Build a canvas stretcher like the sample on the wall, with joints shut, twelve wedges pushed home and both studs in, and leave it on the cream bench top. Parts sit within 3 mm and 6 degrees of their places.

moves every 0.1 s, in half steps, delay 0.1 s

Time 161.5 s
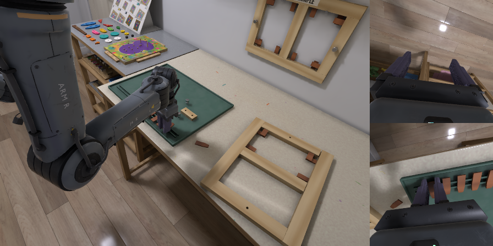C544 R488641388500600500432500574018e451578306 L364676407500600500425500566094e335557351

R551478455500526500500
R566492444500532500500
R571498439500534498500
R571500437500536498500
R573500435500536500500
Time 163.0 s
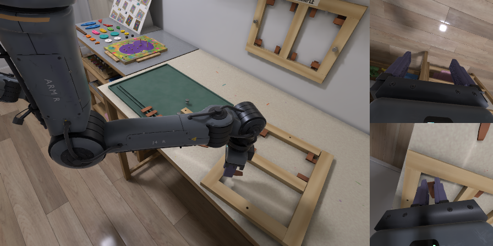C544 R540637340500600500517500599018e454579319 L364676407500600500425500566094e335557351

R573500437498534498500
R571500435500534500500
R569500437500534500500
R562504446498530498500
R549510456498526498500
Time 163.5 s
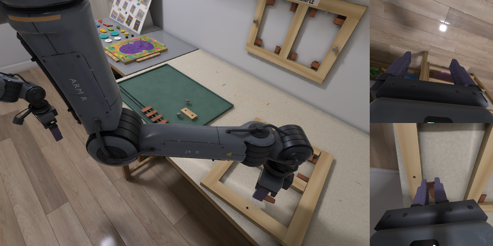C544 R562637321499600500552500586018e472578319 L364676407500600500425500566094e335557351

R529518474500516500500
R513522490500506500500
R502514498
hold
R500500500
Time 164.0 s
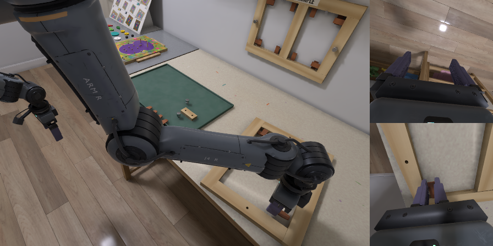C544 R570641314500600500562500578018e480576318 L364676407500600500425500566094e335557351

hold
hold
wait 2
R500504500500504500500
R502510502500506500500
R502518502
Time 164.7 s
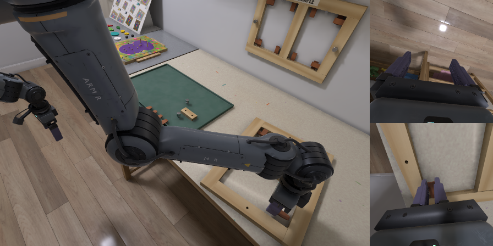C544 R570641314500600500563500578018e480576318 L364676407500600500425500566094e335557351

R500522502
R500518500
R502514500
R506506497
R507502493
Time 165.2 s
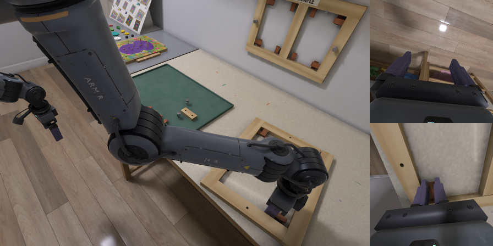C544 R570646314500600500564500577018e481576319 L364676407500600500425500566094e335557351

R511500489
R514500486
R515500488
R513502490
R509500493
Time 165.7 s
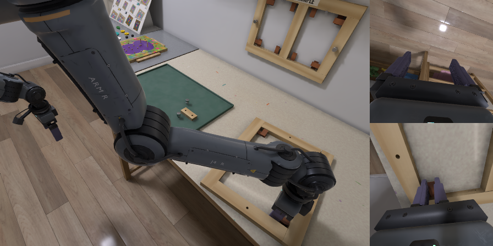C544 R573646312500600500564500577018e484575318 L364676407500600500425500566094e335557351

R505500495500500500503
hold
hold
hold
hold
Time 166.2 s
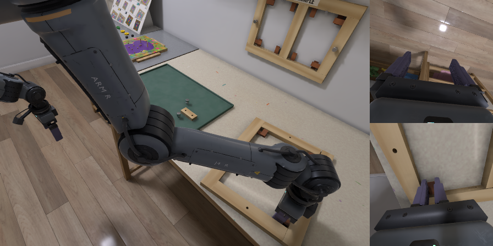C544 R574646311500600500564500577018e486574318 L364676407500600500425500566094e335557351

hold
hold
R500492500
R498480502
R493462507
R484450516500498500500
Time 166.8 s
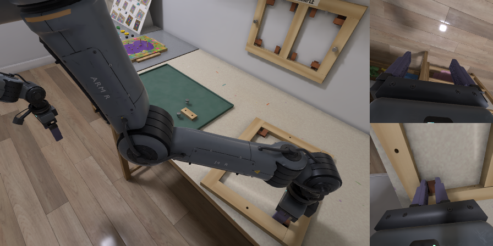C544 R574644311500600500564500577021e485575318 L364676407500600500425500566094e335557351

R468456538500494500500
R451472558500490500503
R436486572500488502500
R431496577500488502500
R431502579500488500500
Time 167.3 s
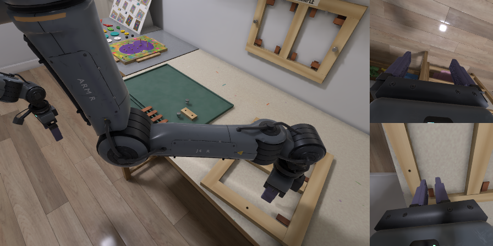C544 R564634323500600500559500581024e473578319 L364676407500600500425500566094e335557351

R431502579500488500500
R431500579502488502500
R431500579502486502500
R431500579500486500500
R431502579500488500500e467500490
